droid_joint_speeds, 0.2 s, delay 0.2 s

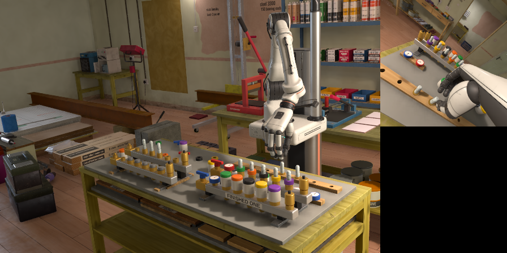R joints -44 9 126 -67 34 84, 488 307 121, -1 -1 -100, 100 0 -1, 20, tips 21 46 176, 34 87 178, 9 87 178, -14 57 94, -31 55 84. Torso joints 535. Base. Camera 1916 1269 742, -66 -70 -27, -71 70 -8

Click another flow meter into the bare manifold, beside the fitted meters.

[-0.01, 0.10, 0.02, -0.17, -0.07, 0.24, 0.85, 0.000, 0.000, 0.000, 0.000, 0.000, 0.000, 0.000, 0.000, 0.000, 0.000, 0.000, 0.000, 0.000, 0.000, 0.000, 0.000, 0.000, 0.000, 0.00]
